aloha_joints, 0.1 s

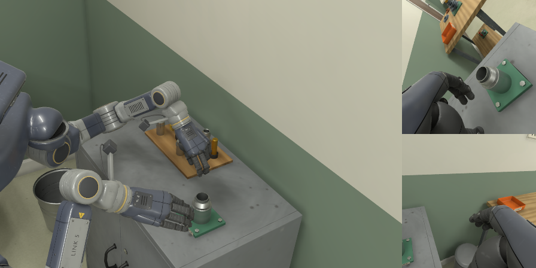R joints 29 93 -40 106 67 -97 74, 473 -39 278, 17 50 -85, 98 -2 18, 96, tips 15 -12 123, 21 106 124, 4 106 125, -13 107 122, -28 104 102. L joints 68 80 -53 97 87 -85 -29, 499 313 136, 23 14 -96, -66 75 -5, 45, tips 15 -17 125, 23 -77 125, 6 -77 125, -10 -41 66, -21 -39 59. Torso joints 494. Base. Camera 630 -848 1079, -9 81 -58, 99 15 6
[1.190, 1.396, -0.925, 1.695, 1.527, -1.489, -0.506, 0.47, 0.015, -0.017, 0.125, 0.023, -0.077, 0.125, 0.006, -0.077, 0.125, -0.010, -0.041, 0.066, -0.021, -0.039, 0.059, 0.513, 1.623, -0.697, 1.853, 1.162, -1.691, 1.296, 1.00, 0.015, -0.012, 0.123, 0.021, 0.106, 0.124, 0.004, 0.106, 0.125, -0.013, 0.107, 0.122, -0.028, 0.104, 0.102, 0.494, 0.000, 0.000, 0.000]

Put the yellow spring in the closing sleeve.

[1.314, 1.366, -0.897, 1.685, 1.538, -1.515, -0.502, 0.47, 0.015, -0.017, 0.125, 0.023, -0.077, 0.125, 0.006, -0.077, 0.126, -0.010, -0.041, 0.065, -0.021, -0.039, 0.059, 0.512, 1.623, -0.698, 1.851, 1.162, -1.690, 1.295, 1.00, 0.015, -0.012, 0.123, 0.021, 0.106, 0.124, 0.004, 0.106, 0.125, -0.013, 0.107, 0.122, -0.028, 0.104, 0.102, 0.494, 0.000, 0.000, 0.000]
